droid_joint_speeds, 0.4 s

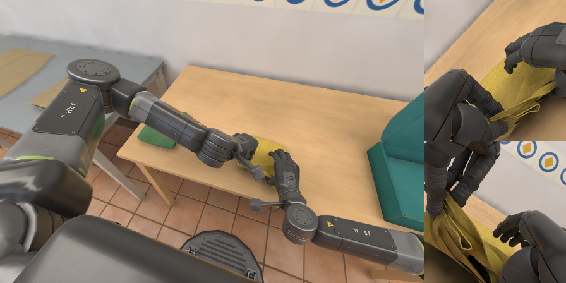R joints 52 44 -100 127 -32 -76 104, 412 -76 40, 56 21 -80, 81 8 58, 74, tips 16 2 124, 21 92 125, 4 92 125, -13 92 122, -28 92 108. L joints 89 32 -109 128 29 -66 91, 390 11 81, 8 -10 -99, -91 41 -11, 2, tips 15 -33 125, 21 -50 125, 4 -50 125, -13 -47 122, -28 -49 109. Torso joints 286. Base. Head 18 51. Camera 86 24 568, 56 20 -80, 32 -95 -1

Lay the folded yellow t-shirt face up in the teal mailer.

[0.00, 0.01, 0.00, 0.00, 0.00, 0.01, 0.00, 0.25, 0.000, 0.011, 0.000, -0.001, -0.010, 0.000, 0.001, -0.009, 0.001, 0.000, -0.005, 0.000, 0.000, -0.011, 0.003, 0.00, 0.00, 0.00, -0.01, 0.00, 0.01, 0.00, 1.00, 0.000, 0.000, 0.000, 0.000, 0.000, 0.000, 0.000, 0.000, 0.000, 0.000, 0.000, 0.000, 0.000, 0.000, 0.000, 0.000, 0.000, 0.000, 0.000, 0.00, 0.00]
